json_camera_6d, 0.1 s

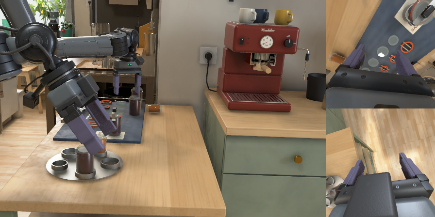R -118 54 709, 53 83 19, -8 27 -96, 94. L -145 -73 1478, -5 96 27, -89 8 -44, 80. Base. Camera 1302, 4 -96 -28
{"right": {"position": [-0.118, 0.054, 0.709], "rotation": [0.845, -0.492, -0.209, -0.081, 0.268, -0.960], "gripper": 0.094}, "left": {"position": [-0.145, -0.073, 1.478], "rotation": [0.445, 0.262, -0.856, -0.894, 0.078, -0.441], "gripper": 0.080}, "base": [0.000, 0.000, 0.000]}

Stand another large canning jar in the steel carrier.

{"right": {"position": [-0.118, 0.054, 0.709], "rotation": [0.846, -0.491, -0.209, -0.081, 0.268, -0.960], "gripper": 0.094}, "left": {"position": [-0.135, -0.084, 1.531], "rotation": [0.377, 0.273, -0.885, -0.925, 0.067, -0.373], "gripper": 0.080}, "base": [0.000, 0.000, 0.000]}
